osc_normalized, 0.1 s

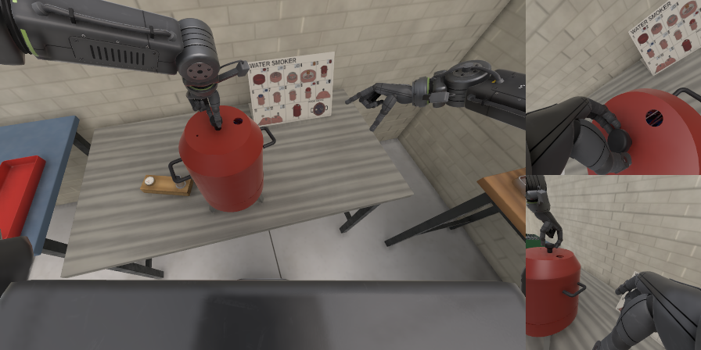R 544 -258 422, -17 55 -82, 80 57 21, 59, tips 13 -9 104, 13 88 104, 5 36 62, -8 34 55, -18 32 50. L 519 120 431, -22 -10 -97, -87 -43 24, 34, tips 13 -16 105, 21 -62 106, 6 -63 105, -9 -35 47, -19 -35 43. Base. Head 0 59. Camera 122 -1 815, 51 0 -86, 0 -100 0

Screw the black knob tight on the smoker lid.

[0.000, 0.000, 0.000, 0.000, 0.000, 0.000, -0.46, 0.000, 0.000, 0.000, 0.000, 0.000, 0.000, 0.000, 0.000, 0.000, 0.000, 0.000, 0.000, 0.000, 0.000, 0.000, 0.000, 0.000, 0.000, 0.000, 0.000, 0.000, 0.10, 0.000, 0.000, 0.000, 0.000, 0.000, 0.000, 0.000, 0.010, 0.000, 0.000, 0.000, 0.000, -0.001, 0.003, 0.008, 0.000, 0.000, 0.000, 0.000, 0.000]
